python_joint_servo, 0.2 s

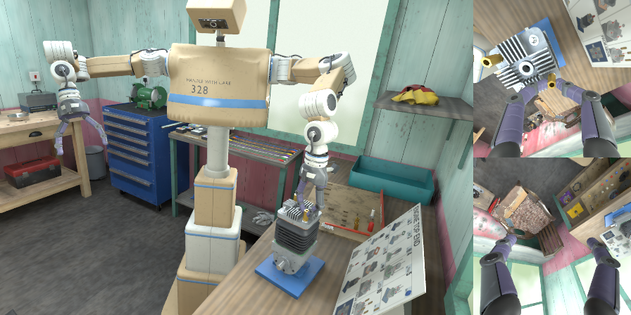R joints 62 71 -46 108 -83 3 15, 404 -373 1212, 30 33 -89, -35 91 22, 120, tips 0 -68 146, 0 68 147. L joints 99 29 -126 68 -63 19 -15, 476 342 1104, 0 0 -100, 83 56 0, 8, tips 0 12 146, 0 -12 146. Torso joints 745. Base. Camera 1174 189 1519, -93 -8 -36, -11 99 6
right.servo_j([1.087, 1.235, -0.801, 1.880, -1.453, 0.056, 0.268])
right.gripper.move(0.120)
right.move_thumb(0.000, -0.068, 0.146)
right.move_index(0.000, 0.068, 0.147)
left.servo_j([1.724, 0.506, -2.192, 1.182, -1.096, 0.324, -0.266])
left.gripper.move(0.008)
left.move_thumb(0.000, 0.012, 0.146)
left.move_index(0.000, -0.012, 0.146)
torso.move(0.745)
base.move(0.000, 0.000, 0.000)

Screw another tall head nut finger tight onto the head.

right.servo_j([1.084, 1.235, -0.801, 1.880, -1.450, 0.054, 0.267])
right.move_index(0.000, 0.067, 0.147)
left.servo_j([1.725, 0.502, -2.206, 1.184, -1.084, 0.332, -0.713])
left.gripper.move(0.000)
left.move_thumb(0.000, -0.007, 0.137)
left.move_index(0.000, 0.015, 0.131)
torso.move(0.746)
